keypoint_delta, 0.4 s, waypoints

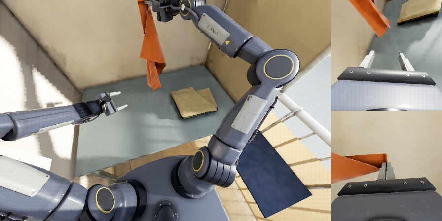R -74 150 653, -72 9 69, -7 -100 6, 3. L -252 530 436, 44 52 73, 44 58 -68, 70. Base. Camera 1541, 0 83 56, 100 0 0

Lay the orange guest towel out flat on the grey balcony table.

R510521454474507466473516466 L494449487562425497519484498
